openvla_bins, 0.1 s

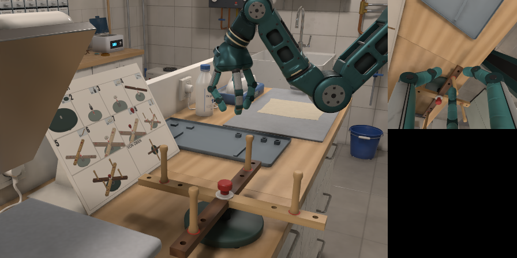R 105 -58 1004, 9 96 27, 90 3 -44, 49, tips 0 -33 152, 29 17 152, -28 16 152. Base. Camera 481, 1 -94 -33

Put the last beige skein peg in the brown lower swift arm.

done
